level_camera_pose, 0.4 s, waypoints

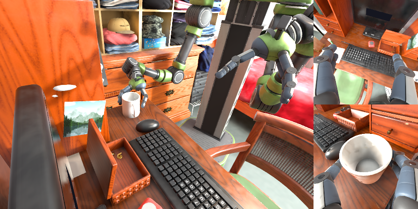R -92 450 672, -17 48 -86, -98 0 19, 98, tips 0 -58 145, 12 57 147, -12 57 147. L 233 158 350, -52 62 -59, -75 0 67, 126, tips 0 75 145, 12 -74 147, -12 -74 147. Camera 510, 4 56 83, 100 -7 0
R477612418483548414402500519098t500500500i500500500m500500500 L558539337448562441425500567126t500500500i500500500m500500500

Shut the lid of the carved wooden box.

R478601421482548414402500521116t500491500i500509500m500509500
